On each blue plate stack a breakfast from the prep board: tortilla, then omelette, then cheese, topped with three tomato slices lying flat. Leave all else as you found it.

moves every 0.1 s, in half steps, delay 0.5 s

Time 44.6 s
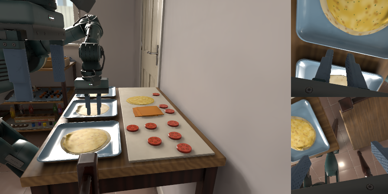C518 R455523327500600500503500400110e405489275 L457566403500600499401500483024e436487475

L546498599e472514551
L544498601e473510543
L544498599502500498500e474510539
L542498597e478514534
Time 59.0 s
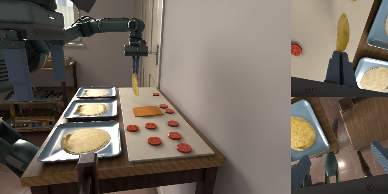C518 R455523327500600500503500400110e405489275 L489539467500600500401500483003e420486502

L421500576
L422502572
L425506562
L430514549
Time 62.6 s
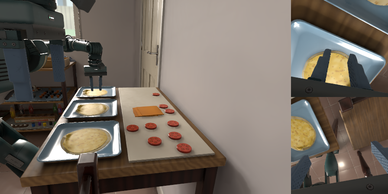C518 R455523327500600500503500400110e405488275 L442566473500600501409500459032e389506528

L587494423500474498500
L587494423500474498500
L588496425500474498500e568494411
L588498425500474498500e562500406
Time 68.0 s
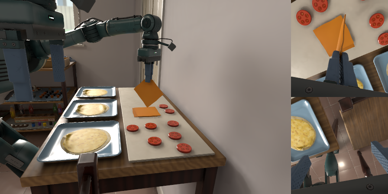C518 R455523327500600500503500400110e405489275 L505539423500600500450500413003e440492462

hold
hold
hold
hold
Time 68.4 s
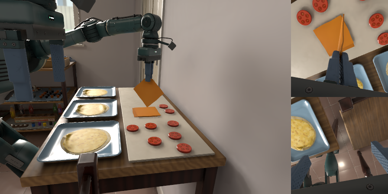C518 R455523327500600500503500400110e405489275 L505539423500600500450500413003e440492462

hold
L495500491500504500500
L490500481500510500500
L482500464500518500500
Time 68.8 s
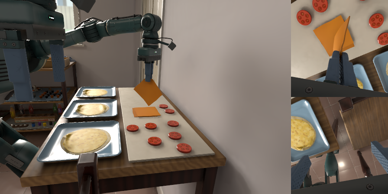C518 R455523327500600500503500400110e405489275 L505539423500600500450500413003e440492462

L473500449500526500500
L467500434500534500500
L463500428498538500500e498488478
L460500425498538500500
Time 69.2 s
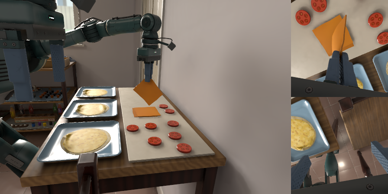C518 R455523327500600500503500400110e405489275 L503539421500600500446500416003e440492462

L460500425500538500500
L462500424500538500500
L462500424500538500500
L462500426500540500500
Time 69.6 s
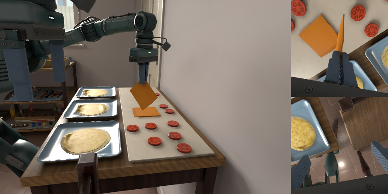C518 R455522327500600500503500400110e405489275 L497539409500600500430500429003e440490459

L462502426500540500500e493496455
L459504427498536500500
L457508431498534500500
L455520449500524500500
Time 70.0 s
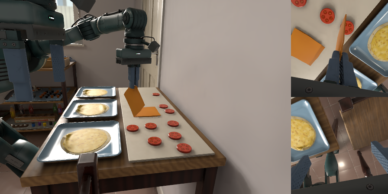C518 R455523327500600500503500400110e405488275 L488540393500600500413500451003e440490451

L453532469500514500500
L446540482
L439544487e502498516
L437550487
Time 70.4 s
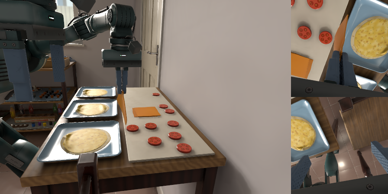C518 R455523327500600500503500400110e405489275 L479541377500600500403500476003e439490442

L439554489
L443560490
L447562490
L449560491
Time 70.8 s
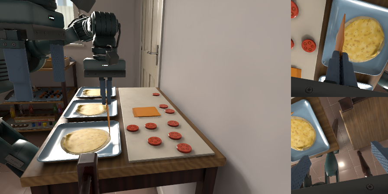C518 R455523327500600500503500400110e405489275 L468549372500600500402500482003e440491443

L451554491e501508490
L453544491e499504486
L457534491e499504488
L468528495e501508490
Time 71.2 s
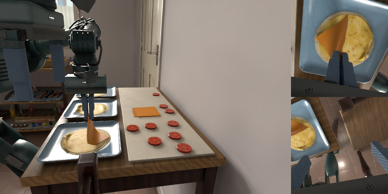C518 R455523327500600500503500400110e405489275 L455561370500600500402500482003e441494444

L482520496500502500514e503512494
Le501504494
L498500500500500500500
hold
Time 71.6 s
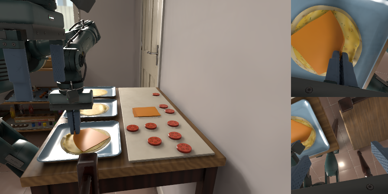C518 R455523327500600500503500400110e405489275 L444572368500600500402500482003e441495442

hold
hold
hold
hold
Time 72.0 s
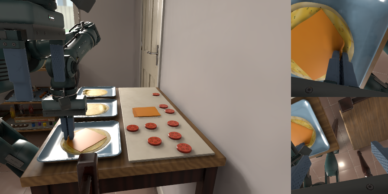C518 R455523327500600500503500400110e405488275 L443573368500600500402500482003e441496441

hold
L502484502
L509470509500496500515
L529468527500488500500
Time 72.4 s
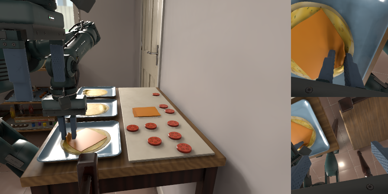C518 R455523327500600500503500400110e405488275 L443573368500600500402500483017e441496441

L549476546502478500500
L568486562502470500500
L577492571502466498500
L582496575502464498500
L582496575500464498500e499500548
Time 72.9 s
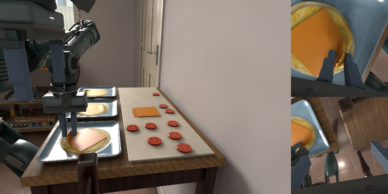C518 R455523327500600500503500400110e405488275 L444569369500600500402500480025e441494444

L581496573500464498500e498500542
L581496573502464498500e496502538
L580498575502464498500e499508530
L582498575502464498500e499510524
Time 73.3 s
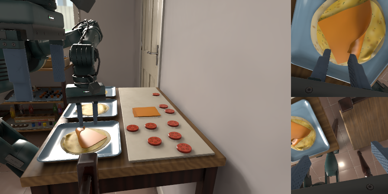C518 R455523327500600500503500400110e405489275 L459566383501600501409501459032e442494455

L581496573500466498500e500510518
L573496566500468498500
L557496552502476498500
L537498534502484498500
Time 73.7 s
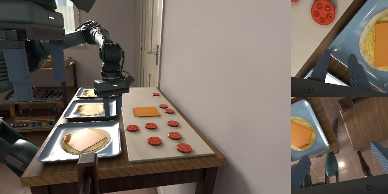C518 R455523327500600500503500400110e405489275 L479565400501600502425502434032e441495464

L517500514
L506500505500498500500
hold
hold
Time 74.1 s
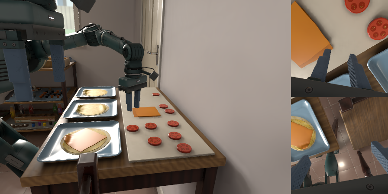C518 R455523327500600500503500400110e405489275 L493564413502600502441503420032e441497466

hold
hold
L500498498
hold
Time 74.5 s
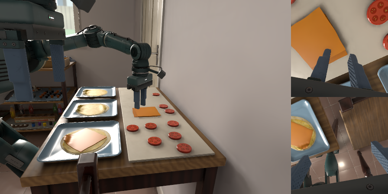C518 R455523327500600500503500400110e405489275 L497564416502600503445503417032e442498466

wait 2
L500510500
L500522500
L500540502
L500548502
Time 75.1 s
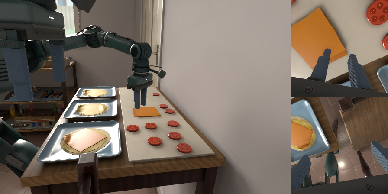C518 R455523327500600500503500400110e405489275 L497564416502600503445503417032e442498466

L500540502
L500524500
L500510500
L500504500
hold
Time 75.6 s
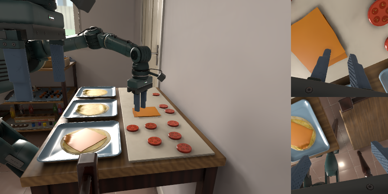C518 R455523327500600500503500400110e405489275 L497570416502600503444503417032e442502466

hold
L504504504500500500484
L505504507500500500468e500496498
L505504507
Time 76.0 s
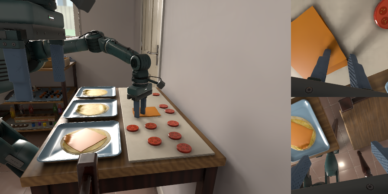C518 R455523327500600500503500400110e405489275 L497574416502600503445504417032e443503466

L502504504
L502504504
hold
hold
L500502502
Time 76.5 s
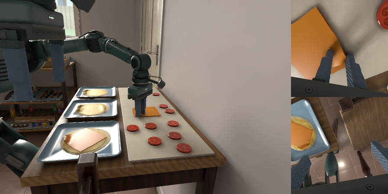C518 R455522327500600500503500400110e405488275 L498574417502600503445504417015e443503466

L502492504
L503476506
L507448511498500502500
L510424515496500502500
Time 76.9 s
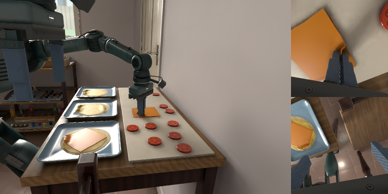C518 R455523327500600500503500400110e405489275 L498574418502600503445504417003e443503466

L510410515496500502500
L509406513498500502500e490462497
L505408507498500502500e489458489
L502416502
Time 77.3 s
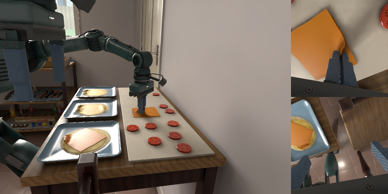C518 R455523327500600500503500400110e405489275 L499567419501600502445502417003e442501467

L500436502
L500460500
L502482500
hold
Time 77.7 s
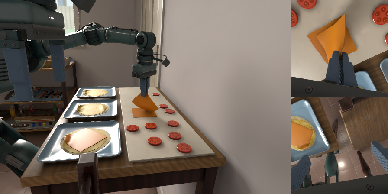C518 R455523327500600500503500400110e405489275 L501549422500600500445500417003e440493467

L500500500
hold
hold
hold
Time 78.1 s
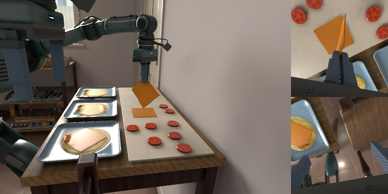C518 R455523327500600500503500400110e405489275 L501540422500600500445500417003e439489466

hold
hold
L492500503500506500500
L481500508500514500500
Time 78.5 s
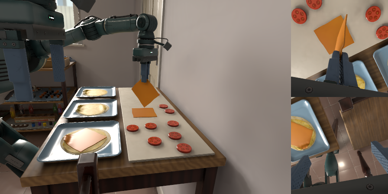C518 R455523327500600500503500400110e405489275 L501540422500600500445500417003e439489466

L466500515500524500500
L453500521500532500500
L445498524500536502500e476486560
L443498524500538502500e474486556
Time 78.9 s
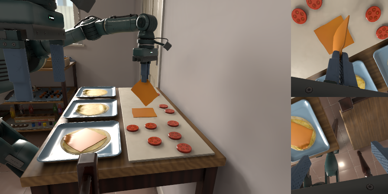C518 R455523327500600500503500400110e405489275 L500540422500600500443500418003e439489467

L443500524500538500500e474490554
L443502524500538500500e474498554
L445500524500538502500e473498549
L445498524500540502500
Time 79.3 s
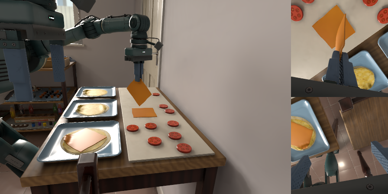C518 R455522327500600500503500400110e405489275 L490540427500600500425500434003e435487477

L441502524500540502500
L439506522500536500500
L438518514500528500500
L439530506500520500500
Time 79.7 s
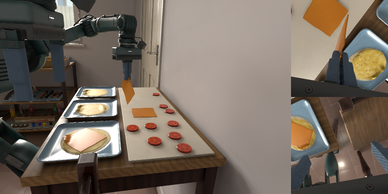C518 R455523327500600500503500400110e405489275 L480540432501600500411500454003e429486489

L438542497e483508524
L437546491e488506517
L437550487e493508513
L439554487
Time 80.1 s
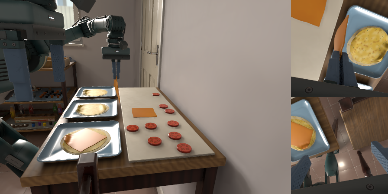C518 R455523327500600500503500400110e405489275 L467541436501600500402501478003e423487499

L443560490
L447562490
L449560491
L451554491
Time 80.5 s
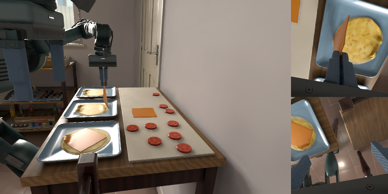C518 R455522327500600500503500400110e405488275 L454551435501600500402501482003e420489503

L451544491
L455536491e509508491
L468526495e507502493
L482520496500502500514
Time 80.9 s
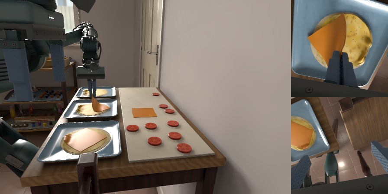C518 R455523327500600500503500400110e405488275 L442564433500600500402500482003e421493504

hold
L498500500
hold
hold
